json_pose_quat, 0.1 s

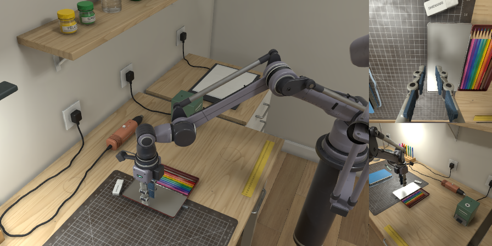R 484 399 55, -1 0 -100, 1 -100 0, 22. Camera 73 1006 888, 35 -71 -60, -88 -47 3
{"arm": {"position": [0.484, 0.399, 0.055], "rotation": [0.001, 1.000, 0.005, -0.004], "gripper": 0.022}}

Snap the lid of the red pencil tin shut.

{"arm": {"position": [0.484, 0.407, 0.054], "rotation": [-0.002, 1.000, 0.005, -0.003]}}
